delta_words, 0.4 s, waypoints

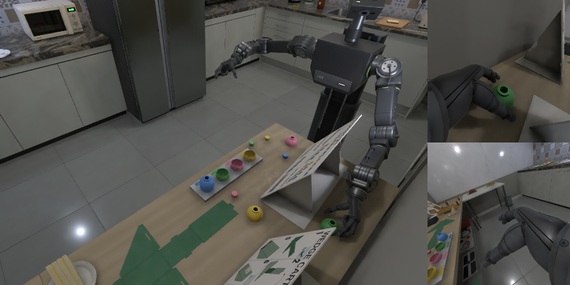R 67 564 1199, -3 53 -85, -100 0 3, 81, tips 13 -11 103, 20 89 104, 5 90 105, -8 34 56, -18 33 50. L 420 765 475, -74 66 -14, -19 -1 98, 78, tips 13 6 105, 20 -85 105, 6 -85 105, -8 -33 56, -18 -33 50. Base. Camera 796, 0 65 76, 100 0 0

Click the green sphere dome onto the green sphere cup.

R away 1 tipleft 1t500500500m499500500r500500500l500499501 L left 5 down 14 near 4 tipnear 1 tipleft 1 close 30t500485500i500517500m500518501r500500500l500500500 B500500500
